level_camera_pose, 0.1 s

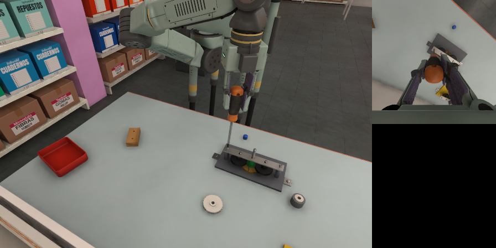R 123 301 465, -1 100 0, 100 1 9, 30. Base. Camera 520, 0 63 78, 100 0 0
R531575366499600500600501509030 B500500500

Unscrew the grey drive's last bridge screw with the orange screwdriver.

R531575366500600500590500457000
